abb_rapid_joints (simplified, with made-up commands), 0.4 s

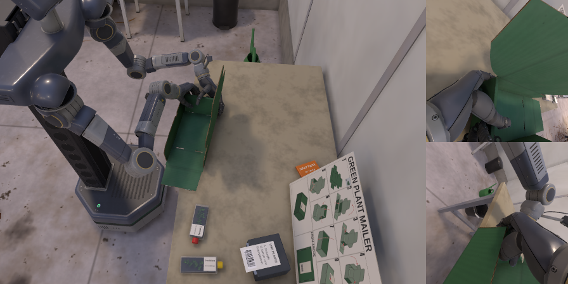R joints 14 55 -87 100 30 -58 -8, 439 111 44, 50 -4 -86, 8 100 0, 22, tips 14 28 123, 21 64 124, 4 66 124, -12 63 122, -28 66 109. L joints 37 24 -36 83 67 -74 40, 520 77 57, -17 -95 -28, -88 2 48, 96, tips 15 8 123, 23 -100 126, 7 -106 126, -10 -40 66, -21 -39 59. Torso joints 531. Base. Camera 592 -809 1119, -3 55 -83, 100 8 1
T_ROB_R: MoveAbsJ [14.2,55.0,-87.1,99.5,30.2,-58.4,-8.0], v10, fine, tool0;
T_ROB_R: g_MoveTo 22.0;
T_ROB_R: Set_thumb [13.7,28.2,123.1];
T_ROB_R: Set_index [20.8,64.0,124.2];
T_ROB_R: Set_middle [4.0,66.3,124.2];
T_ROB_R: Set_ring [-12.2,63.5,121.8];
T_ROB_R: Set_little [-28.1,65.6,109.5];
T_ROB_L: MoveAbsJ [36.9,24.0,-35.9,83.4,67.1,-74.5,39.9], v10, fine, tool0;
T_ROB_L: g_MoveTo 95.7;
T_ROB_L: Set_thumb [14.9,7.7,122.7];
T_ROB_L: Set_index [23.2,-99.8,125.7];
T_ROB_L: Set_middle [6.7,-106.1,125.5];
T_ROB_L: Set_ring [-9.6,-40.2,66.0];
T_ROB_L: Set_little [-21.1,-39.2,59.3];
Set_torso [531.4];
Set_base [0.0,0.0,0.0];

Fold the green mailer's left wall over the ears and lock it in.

T_ROB_R: MoveAbsJ [13.4,54.7,-87.0,98.2,29.9,-57.5,-8.0], v20, fine, tool0;
T_ROB_R: g_MoveTo 5.7;
T_ROB_R: Set_thumb [16.2,41.2,120.1];
T_ROB_R: Set_index [20.8,59.7,123.4];
T_ROB_R: Set_middle [4.0,64.4,124.3];
T_ROB_R: Set_ring [-12.3,63.8,121.8];
T_ROB_R: Set_little [-28.0,65.1,109.5];
T_ROB_L: MoveAbsJ [37.0,23.7,-35.9,83.1,67.4,-74.1,39.0], v10, fine, tool0;
T_ROB_L: g_MoveTo 93.6;
T_ROB_L: Set_thumb [11.6,7.1,122.6];
T_ROB_L: Set_index [23.2,-96.7,126.7];
T_ROB_L: Set_middle [6.7,-106.0,125.5];
T_ROB_L: Set_ring [-10.6,-39.7,65.7];
T_ROB_L: Set_little [-20.9,-39.2,59.3];
Set_base [0.1,0.1,0.0];
